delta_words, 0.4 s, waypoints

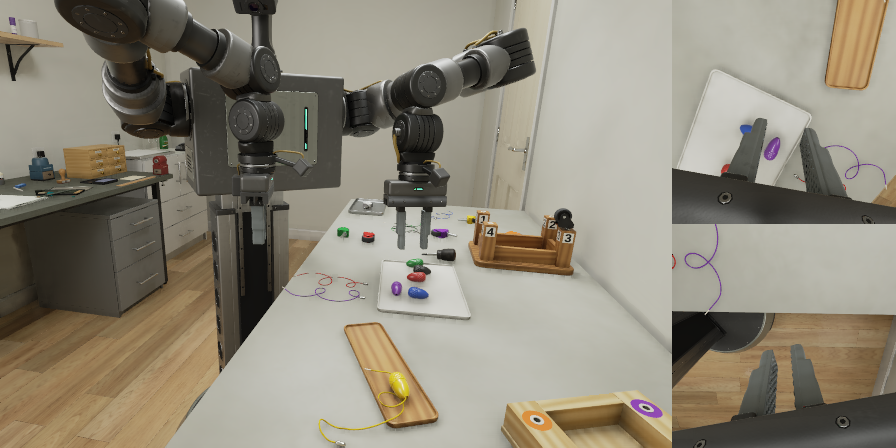R -136 236 732, 0 100 0, 5 0 -100, 15. L 156 250 757, 2 100 -9, -100 1 -8, 33. Base. Camera 406, 1 28 96, 100 -3 0

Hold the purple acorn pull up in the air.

R right 74 down 89 away 88 tipaway 0 L left 7 down 63 away 96 tipaway 5 cw 11 tipleft 1 B500500500
